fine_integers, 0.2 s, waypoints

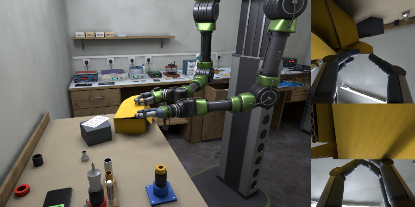R 531 -219 117, 95 -25 -20, 21 96 -21, 0, tips 0 -7 144, 12 3 145, -12 2 146. L 604 -46 114, 77 -61 -17, 64 72 28, 27, tips 0 21 142, 12 -15 142, -12 -30 146. Base. Camera 980 751 485, -47 -81 -34, -86 50 0
53076,-21854,11721,389,17808,-3411,0,0,-733,14441,1151,257,14542,-1152,191,14597,60420,-4632,11354,8140,15502,-2783,2662,0,2136,14236,1152,-1493,14225,-1151,-2979,14642,0,0,0

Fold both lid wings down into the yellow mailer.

53029,-22047,11029,86,17675,-3641,22,0,-598,14423,1152,236,14575,-1151,162,14588,57134,-2559,11844,7936,15797,-2984,8321,0,5236,14536,1152,-6493,14225,-1151,-3025,14606,17,-4,1
